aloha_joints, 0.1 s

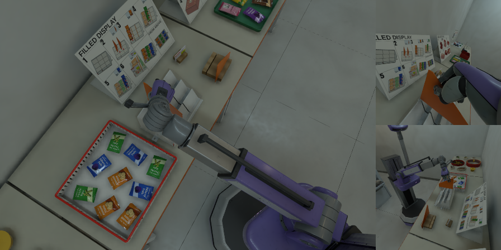R joints -26 111 136 -41 -83 83, 715 189 240, 37 10 -92, 55 -83 13, 0, tips 18 51 118, 21 65 123, 3 61 125, -9 31 78, -18 32 71. Torso joints 534. Base. Camera 300 356 1097, 27 -21 -94, -60 -80 1
[-0.451, 1.938, 0.136, -0.712, -1.447, 1.447, 0.00, 0.018, 0.051, 0.118, 0.021, 0.065, 0.123, 0.003, 0.061, 0.125, -0.009, 0.031, 0.078, -0.018, 0.032, 0.071, 0.534, 0.000, 0.000, 0.000]

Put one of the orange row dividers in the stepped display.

[-0.451, 1.928, 0.134, -0.712, -1.440, 1.453, 0.00, 0.019, 0.064, 0.109, 0.021, 0.061, 0.123, 0.004, 0.056, 0.123, -0.009, 0.031, 0.078, -0.018, 0.032, 0.071, 0.534, 0.000, 0.000, 0.000]
